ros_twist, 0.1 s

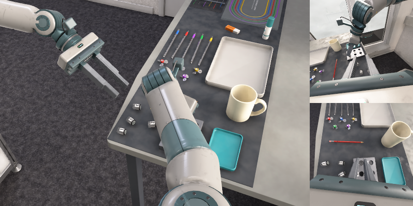R 726 190 53, 43 25 -87, 50 -87 0, 18. L 564 274 160, 43 -75 -50, -86 -50 0, 34. Camera 386 -295 742, 31 60 -74, 89 -45 0

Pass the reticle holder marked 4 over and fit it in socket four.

right_twist: {linear: {x: -0.002, y: -0.001, z: -0.015}, angular: {x: 0.00, y: 0.00, z: 0.00}}
right_gripper: {position: 0.000}
left_twist: {linear: {x: 0.000, y: 0.000, z: 0.000}, angular: {x: 0.00, y: 0.00, z: 0.00}}
left_gripper: {position: 0.034}
